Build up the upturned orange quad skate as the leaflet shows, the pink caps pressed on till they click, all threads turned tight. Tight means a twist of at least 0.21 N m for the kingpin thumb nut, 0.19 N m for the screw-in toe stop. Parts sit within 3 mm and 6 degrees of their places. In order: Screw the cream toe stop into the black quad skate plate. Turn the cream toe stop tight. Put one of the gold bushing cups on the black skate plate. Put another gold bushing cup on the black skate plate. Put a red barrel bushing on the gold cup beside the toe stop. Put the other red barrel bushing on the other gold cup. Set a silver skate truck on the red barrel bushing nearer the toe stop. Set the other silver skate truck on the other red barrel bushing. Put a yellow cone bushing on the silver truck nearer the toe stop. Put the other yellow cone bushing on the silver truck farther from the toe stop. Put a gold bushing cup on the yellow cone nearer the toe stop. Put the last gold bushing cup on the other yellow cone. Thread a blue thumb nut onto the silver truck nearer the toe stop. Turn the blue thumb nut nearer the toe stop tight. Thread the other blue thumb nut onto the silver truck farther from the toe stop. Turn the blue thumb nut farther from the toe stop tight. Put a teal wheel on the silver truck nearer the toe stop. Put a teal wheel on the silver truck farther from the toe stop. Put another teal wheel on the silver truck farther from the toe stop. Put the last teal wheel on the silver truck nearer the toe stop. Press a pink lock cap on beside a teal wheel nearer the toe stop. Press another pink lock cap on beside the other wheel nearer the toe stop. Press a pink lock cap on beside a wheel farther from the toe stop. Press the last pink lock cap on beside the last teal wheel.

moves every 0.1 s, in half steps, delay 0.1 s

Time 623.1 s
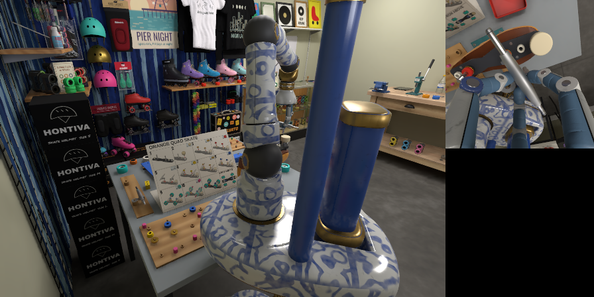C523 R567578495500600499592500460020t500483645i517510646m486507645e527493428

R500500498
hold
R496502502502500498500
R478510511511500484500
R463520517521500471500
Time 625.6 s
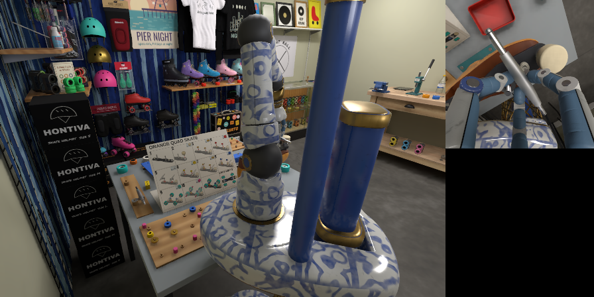C523 R563594497515598511588492454020t500483645i517510646m486507645e523492426

R500510500
R500510500
R500508500
Rt500502499
hold
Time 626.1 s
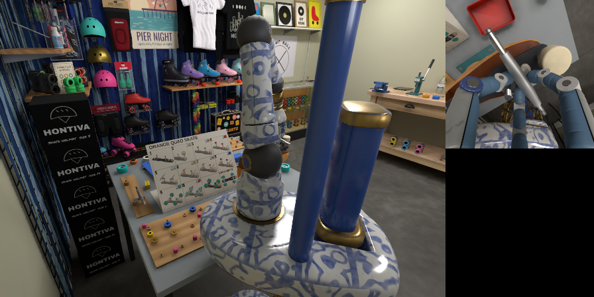C523 R563596497515598512588492454020t500483645i518510646m486507645e523493427

hold
R500504500t500501500i496497499m502501500
R500506500t500499500i500499500m500499500
Ri501500500m499501500
R500500500t500498500i502501500m499501500
R500484500t500497500i503501501m498502500
R496464498498498500500t500497500i503502500m497502500
R480444493498490500500t500490501i508504501m491507501
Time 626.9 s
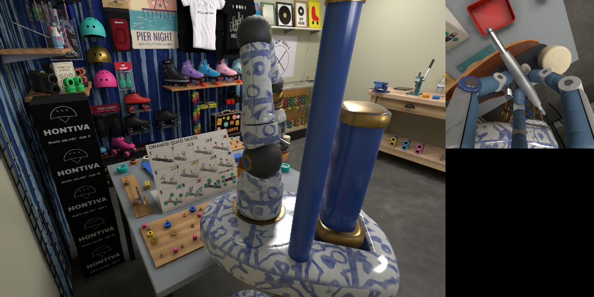C523 R563595498515598511588491454024t500481645i520511646m484508645e523493427

R456438487496476498500t500490501i506504501m490507501
R421454474492448492500
R391478467488420488500
R379494464486408486500
R377504464484408487500t500499500i501500500
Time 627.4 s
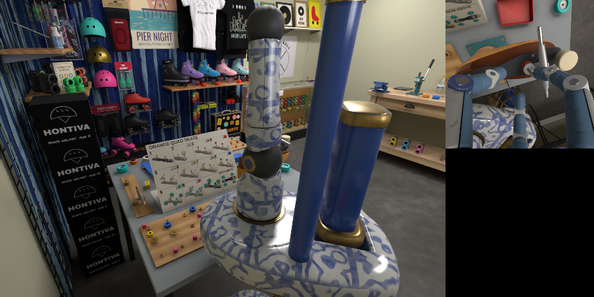C523 R547583493516598512598485490044t500470646i526515647m474515646e528489412

R375510462484406489500
R375514464484406489500
R377518464484408489500
R377522464484410489500
R377524464482410489500
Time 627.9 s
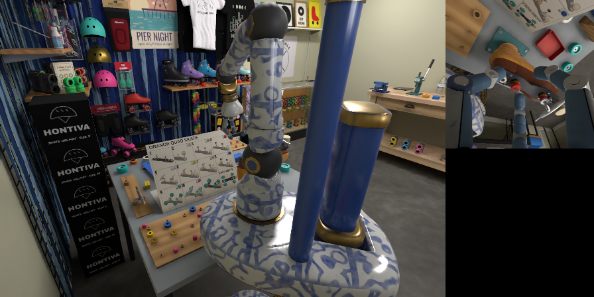C523 R513585485518598513568478570046t500469646i527515647m473515646e527488408

R377524464482412489500
R377526466484412489500
R377528466484410489500
R377532466482412489500
R377534468482412489500
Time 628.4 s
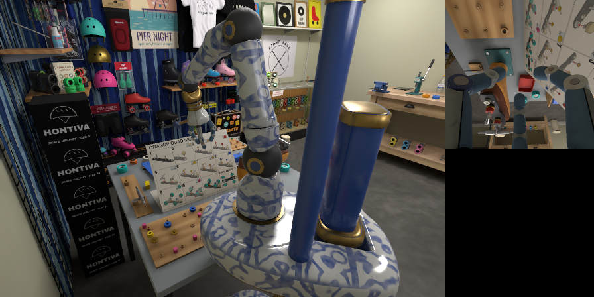C523 R480591477520597513490489599046t500469646i527515647m473515646e512491413

R377534468482412489500e429530528
R379534468482414491500
R381538470482416491500
R379542472482416489500
R379544474482414489500
